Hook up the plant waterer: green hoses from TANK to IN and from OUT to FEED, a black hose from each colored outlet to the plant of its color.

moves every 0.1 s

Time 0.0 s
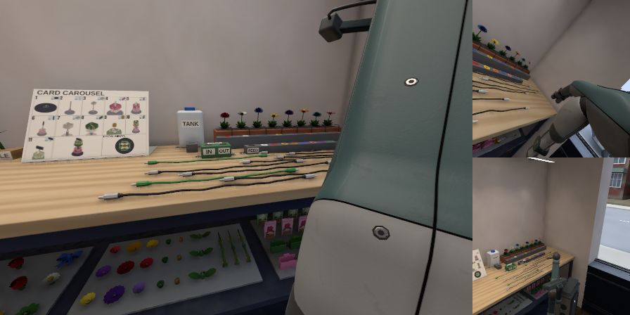C516 R567497329529588538559452565096t515488623i521606624m504606625e514546259 E473516

hold
Rm500498500
Ri498500500m500481499
Ri496500500m500456485
Ri495500500m501446462
Rm502460457
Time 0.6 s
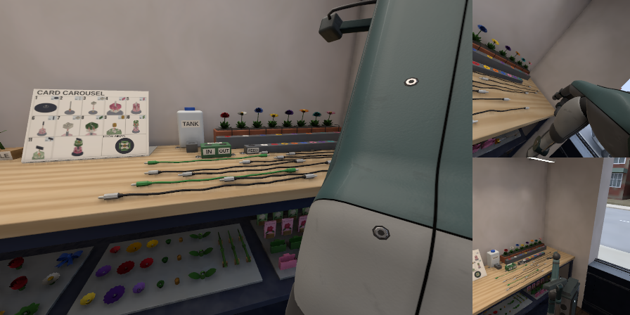C516 R567497329529588538559452565076t515488623i517605624m505552598e514546259 E473516

Ri498500500m502484470
Rm501496488
Rm500499494
Rm500500495
R500499500
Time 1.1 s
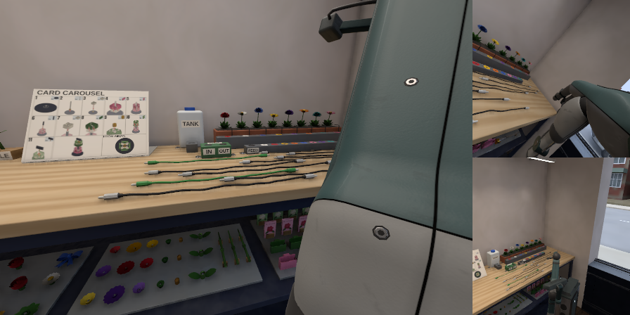C516 R567497329529588538559452565072t515488623i516605624m506544575e514546259 E473516

R500497500e500497500
R500494500e499493499
R500490500e499489499
R500487500e500487500
R500484500e500484500
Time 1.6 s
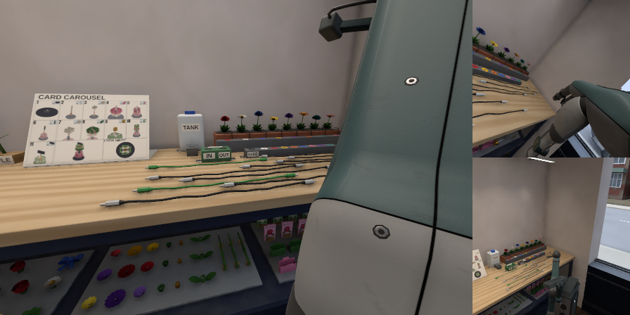C516 R567497329529588538559452565072t515488623i516606624m506544574e514547260 E473516

R500481500e500481500
R500478500e501479501
R500476500e503478504
R500475501e505478506
R501477501e503479504
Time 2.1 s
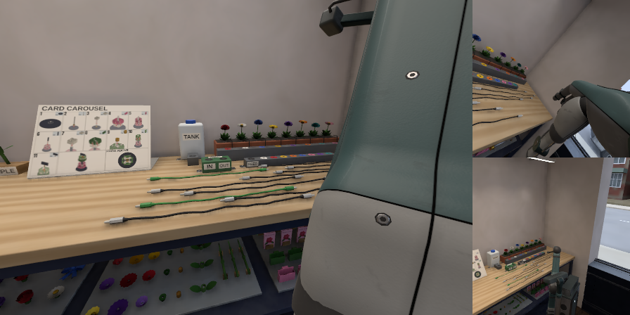C516 R567495329529588538559452565072t515488623i516606624m506544574e516547261 E473516

R500479500e500480500
R500481500e499480498
R500481500e499480499
R500480500e500480500
R500479500e501480501
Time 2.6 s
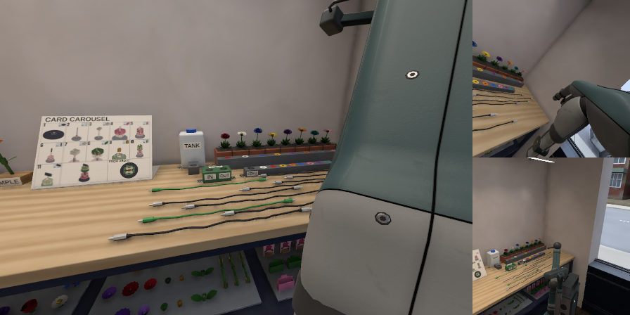C516 R567495329529588538559452565072t515488623i516606624m506544574e516547262 E473516

R500480500e500480500
R500481500e499480498
R500480500e499480499
R500480500e500480499
R500481500e499480499
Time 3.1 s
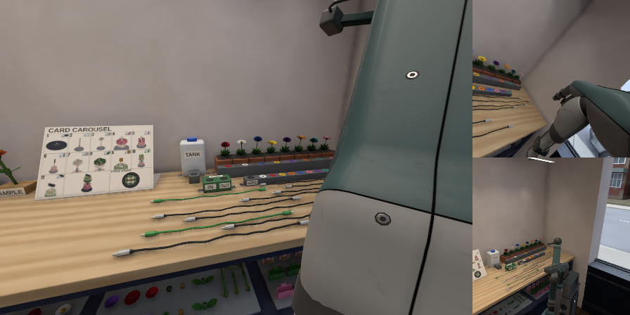C516 R567495329529588538559452565072t515488623i516606624m506544574e516547261 E473516

R500479500e501480501
R500479500e501480501
R500480500e500480500
R500480500e499480499
R500481500e499480498
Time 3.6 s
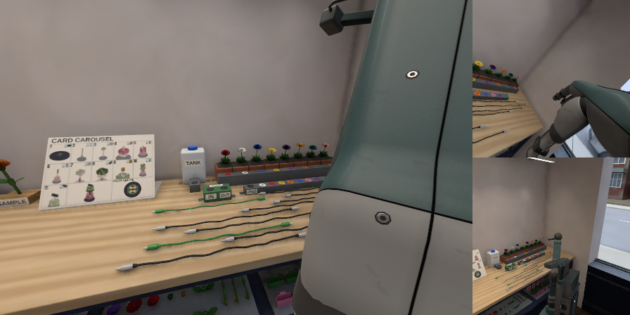C516 R567495329529588538559452565072t515488623i516606624m506544574e516547262 E473516

R500481500e499480499
R500479500e501480501
R501479501e501480501
R500481500e499480499
R500481500e499480498
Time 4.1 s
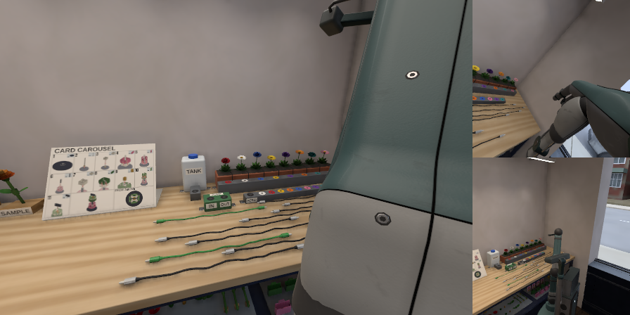C516 R567495329529588538559452565072t515488623i516606624m506544574e516547261 E473516

R500479500e500480500
R500479500e501479501
R500480500e500480499
R500480500e499480499
R500480500e499480499
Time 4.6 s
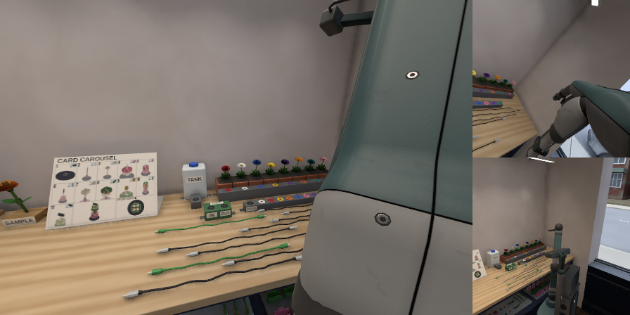C516 R567495329529588538559452565072t515488623i516606624m506544574e516547261 E473516

R500480500e499480499
R500479500e500479500
R500479500e501479501
R500479500e501480501
R500480500e500480500
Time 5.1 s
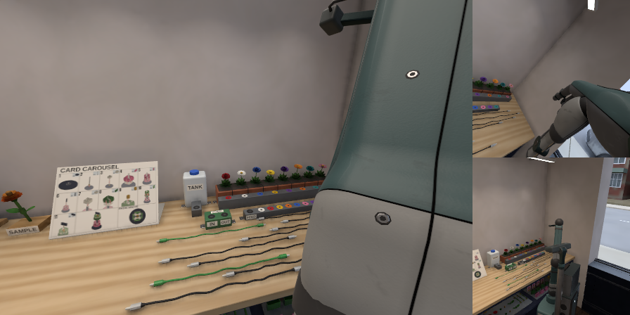C516 R567495329529588538559452565072t515488623i516606624m506544574e516547262 E473516

R500481500e499480499
R500481500e499480499
R500480500e500480500
R500481500e499480499
R500484501e496481496
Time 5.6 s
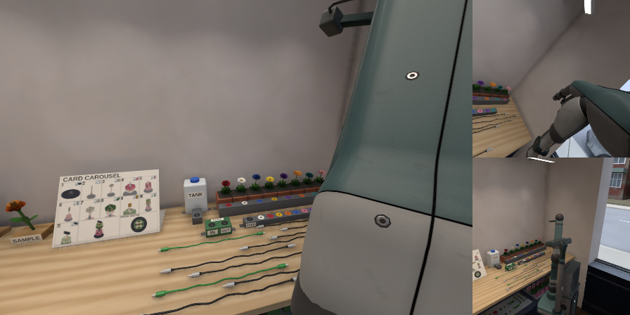C516 R567496329529588538559452565072t515488623i516606624m506544574e515547261 E473516

R500487500e494483493
R500490500e496487496
R500493500e499492499
R500496500
R500498500
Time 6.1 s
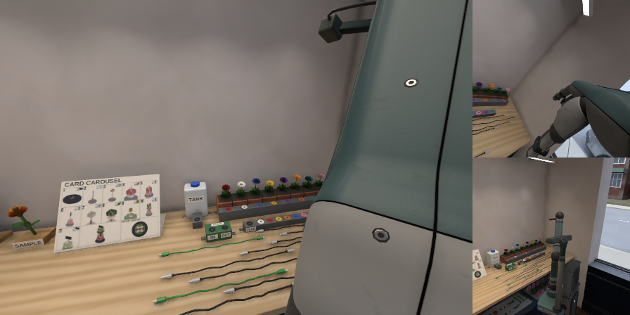C516 R567497329529588538559452565072t515488623i516606624m506544574e514546259 E473516

hold
hold
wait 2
R500498500e500498500
R500494500e500494500
R500491500e500490500
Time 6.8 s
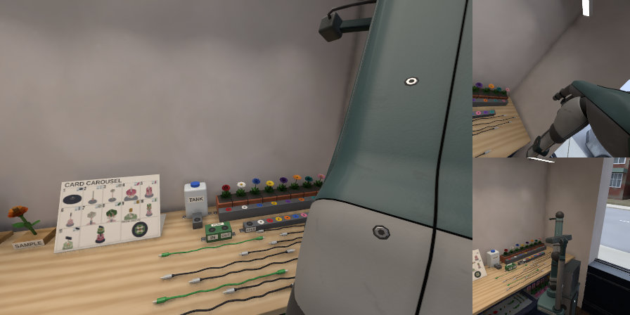C516 R567497329529588538559452565072t515488623i516606624m506544574e514546260 E473516

R500488500e500487500
R500484500e500484500
R500481500e500481500
R501478500e502479502
R500475500e504478505
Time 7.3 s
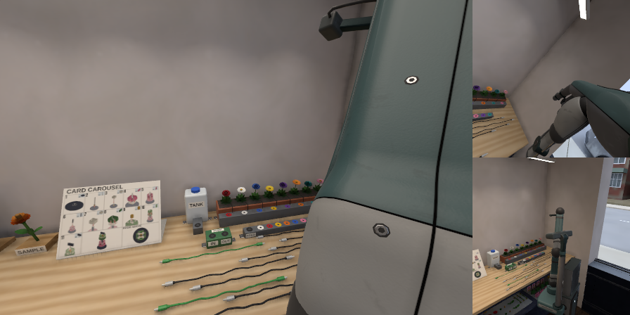C516 R567496329529588538559452565072t515488623i516606624m506544574e514546260 E473516

R500476501e504478505
R500478500e502479503
R500479500e500480501
R500480500e500480500
R500480500e500480500
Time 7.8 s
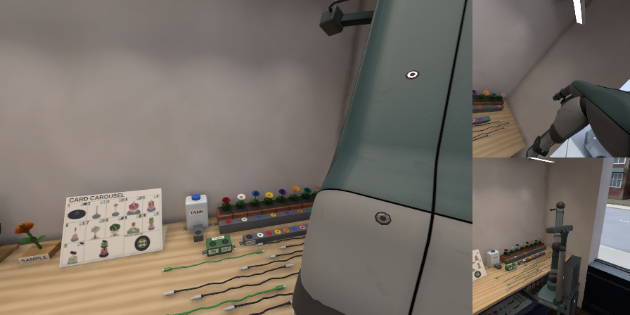C516 R567495329529588538559452565072t515488623i516606624m506544574e516545262 E473516

R500479500e500480500
R500480500e499480499
R500480500e500480500
R500480500e500480500
R501481501e499480498
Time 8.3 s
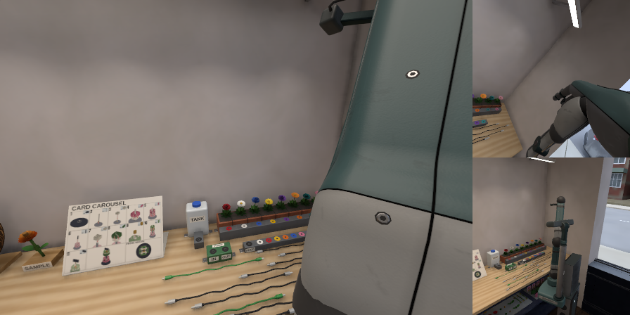C516 R567495329529588538559452565072t515488623i516606624m506544574e516544262 E473516

R500480500e499479499
R500480500e500480500
R500480500e500480500
R500479500e501480501
R500479500e501480501
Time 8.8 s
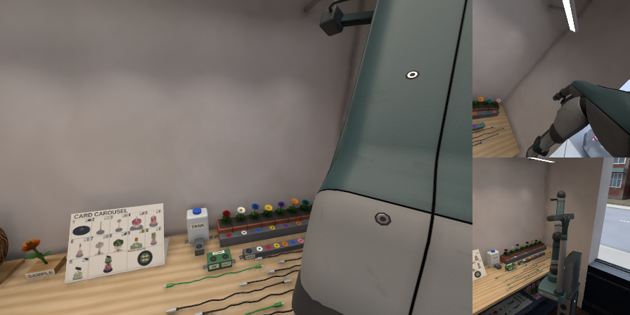C516 R567495329529588538559452565072t515488623i516606624m506544574e516544262 E473516

R500480500e500480500
R500481500e499480499
R500481500e499480499
R500479500e501480501
R500480500e500480500
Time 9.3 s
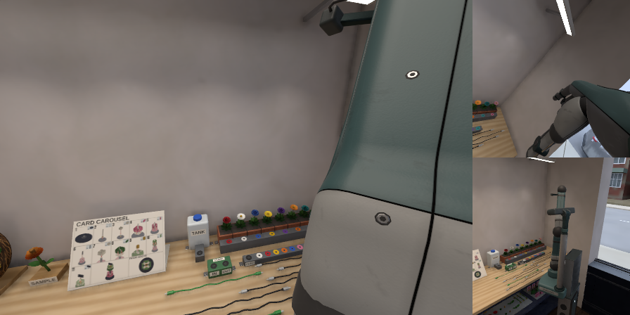C516 R567495329529588538559452565072t515488623i516606624m506544574e516545262 E473516

R501481501e499480498
R500480500e499479499
R500479500e500479500
R500480500e500480500
R500480500e500480500
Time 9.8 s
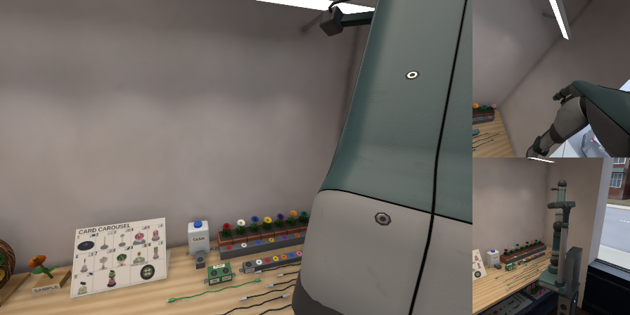C516 R567495329529588538559452565072t515488623i516606624m506544574e516545261 E473516

R500480500e499480499
R500480500e499479499
R500479500e501479501
R500479500e501480501
R500480500e500480500
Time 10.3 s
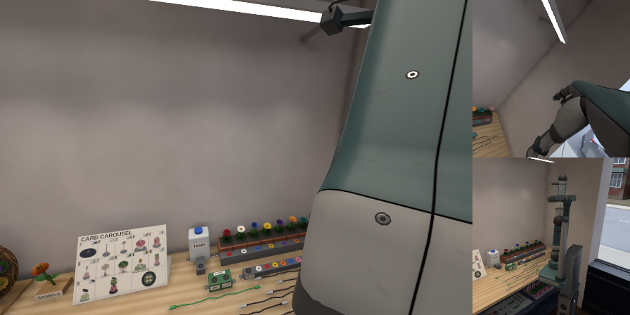C516 R567495329529588538559452565072t515488623i516606624m506544574e516544262 E473516

R500480500e499480499
R500481500e499480498
R500483500e497481497
R500485500e495482494
R500488500e496485495
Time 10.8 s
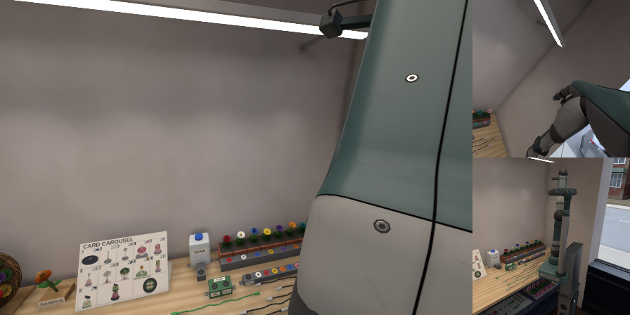C516 R567497329529588538559452565072t515488623i516606624m506544574e514546260 E473516

R500492500e498491498
Re500496500
hold
R500499500
hold
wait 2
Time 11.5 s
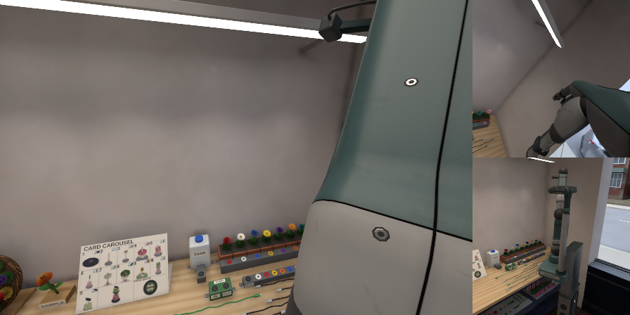C516 R567497329529588538559452565072t515488623i516606624m506544574e514546259 E473516

B497500498
B488500491
B476500481
B463501471
R503499496 B453502463
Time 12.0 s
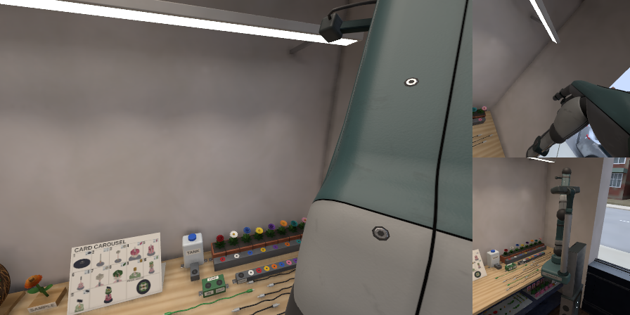C516 R567497329529588538559452565072t515488623i516606624m506544574e514546259 E473516

B445502459
B440502456
B438503453
B438503452
B441502457
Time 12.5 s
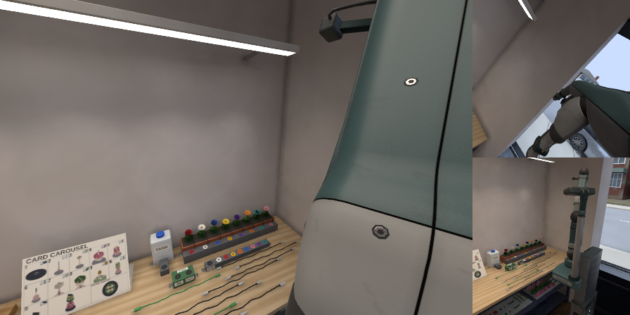C516 R568497329529588538559452565072t515488623i516606624m506544574e514546260 E473516

B447502462
B456502466
B466501474
B478501485
R498500503 B491500493
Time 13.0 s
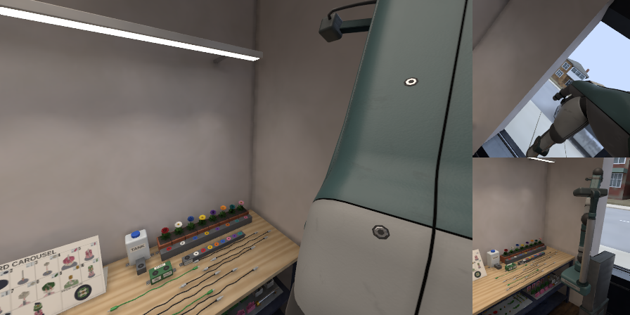C516 R567497329529588538559452565072t515488623i515606624m506544574e514546259 E473516

R498500503 B504500496
B517500491
B529500482
B540499475
B549499469
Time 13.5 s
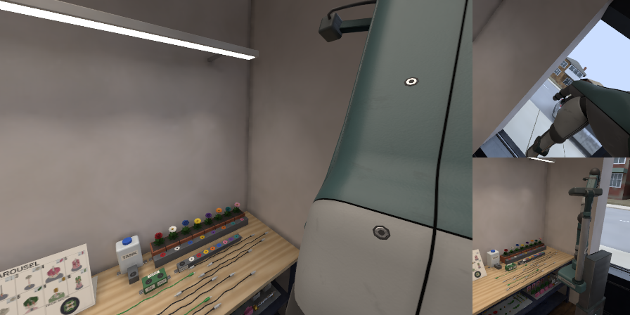C516 R567497329529588538559452565072t515488623i515606624m506544574e514546260 E473516

R500500502 B556499467
B560498464
B562498462
B563498464
B560498466
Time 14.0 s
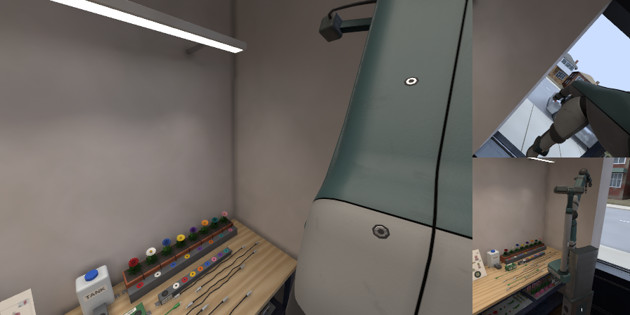C516 R568497329529588538559452565072t515488623i515606624m506544574e514546260 E473516

B555498468
B547499473
B538499479
B527499484
R501500498 B515499491
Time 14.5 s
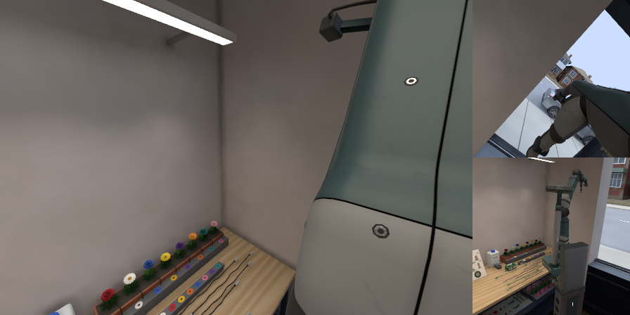C516 R568497329529588538559452565072t515488623i515606624m506544574e514546260 E473516

hold
hold
hold
hold
hold
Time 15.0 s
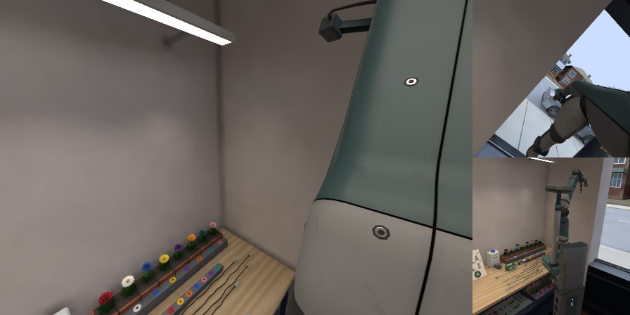C516 R567497329529588538559452565072t515488623i515606624m506544574e514546259 E473516

hold
hold
B500500500 E506507
E525529
E553561
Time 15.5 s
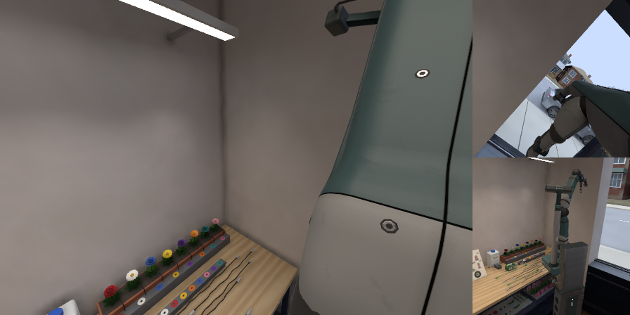C517 R569497328529588538560452564072t515488623i515606624m506544574e514546259 E474517

E581593
E600615
E605621
E595610
E570581
